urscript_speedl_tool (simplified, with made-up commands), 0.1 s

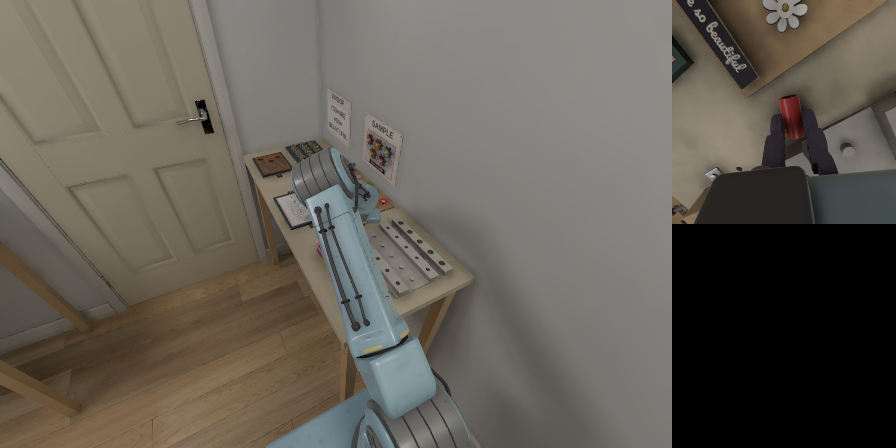R 67 669 740, -3 93 36, 100 0 10, 19. Camera 664, 0 66 75, 100 0 0

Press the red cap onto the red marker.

speedl(in_tool([0.000, 0.000, 0.000, 0.00, 0.00, 0.00]), a=5)
rq_move(217)
